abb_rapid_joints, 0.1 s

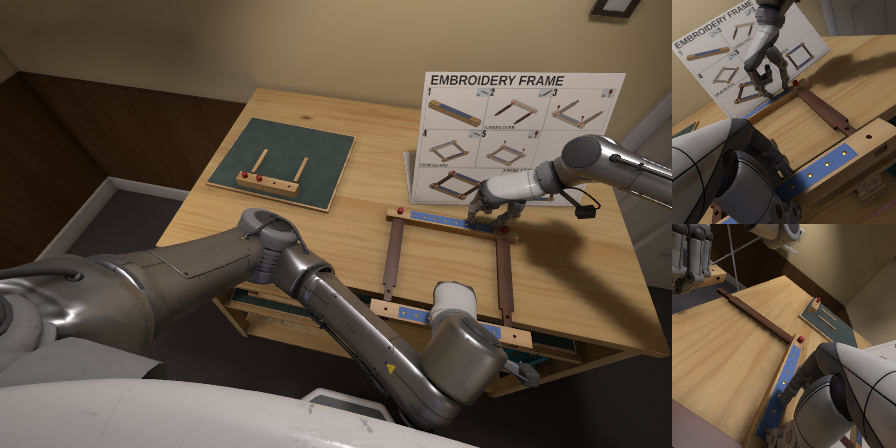R joints 54 58 -66 96 108 -52 -56, 609 -219 40, 0 3 -100, 0 100 3, 16, tips 15 28 134, 17 74 135, 7 47 80, -11 43 71. L joints 49 5 -96 118 7 -111 114, 358 -153 35, 3 -10 -99, -100 3 -3, 24, tips 15 -30 134, 24 -71 135, 6 -71 135, -11 -70 131. Torso joints 745. Base. Head 13 55. Camera 125 14 633, 56 13 -82, 23 -97 0
T_ROB_R: MoveAbsJ [54.5,58.4,-65.9,95.7,107.6,-52.5,-56.4], vmax, fine, tool0;
T_ROB_R: g_MoveTo 16.0;
T_ROB_R: Set_thumb [14.9,28.1,133.9];
T_ROB_R: Set_index [16.5,73.8,135.2];
T_ROB_R: Set_middle [7.0,46.9,79.9];
T_ROB_R: Set_ring [-10.7,43.3,71.0];
T_ROB_L: MoveAbsJ [49.1,4.7,-95.8,118.5,6.9,-111.1,114.5], vmax, fine, tool0;
T_ROB_L: g_MoveTo 24.4;
T_ROB_L: Set_thumb [15.2,-30.2,133.8];
T_ROB_L: Set_index [24.2,-70.9,135.3];
T_ROB_L: Set_middle [6.0,-70.8,134.6];
T_ROB_L: Set_ring [-11.4,-70.1,131.4];
Set_torso [745.1];
Set_base [0.0,0.0,0.0];
Set_head [13.1,55.0];

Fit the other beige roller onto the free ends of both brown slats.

T_ROB_R: MoveAbsJ [54.2,58.3,-65.8,95.4,107.9,-52.3,-56.9], vmax, fine, tool0;
T_ROB_R: g_MoveTo 17.2;
T_ROB_R: Set_thumb [14.9,26.5,134.5];
T_ROB_R: Set_index [16.6,72.5,135.1];
T_ROB_R: Set_middle [6.9,46.5,79.7];
T_ROB_R: Set_ring [-10.7,43.4,70.8];
T_ROB_L: MoveAbsJ [48.5,5.0,-97.1,117.0,6.0,-109.2,115.0], vmax, fine, tool0;
T_ROB_L: g_MoveTo 9.9;
T_ROB_L: Set_thumb [16.2,-58.3,123.8];
T_ROB_L: Set_index [22.6,-54.8,130.5];
T_ROB_L: Set_middle [6.6,-63.6,132.5];
T_ROB_L: Set_ring [-11.3,-65.4,130.2];
